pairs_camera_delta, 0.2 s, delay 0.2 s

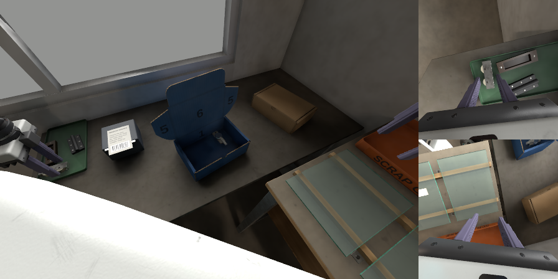R 435 6 363, -8 55 83, -6 -84 55, 59. L -534 93 543, 0 61 79, -35 -74 57, 47. Base. Head 17 53. Camera 1267, 0 -60 -80

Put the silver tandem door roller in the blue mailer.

R: position x=+0 y=+0 z=+0 | L: position x=+0 y=+6 z=+8 rotation rx=+0.2 ry=+0.0 rz=+0.0 grip=-40 | base forward=+0 left=+0 turn_left=+0.0
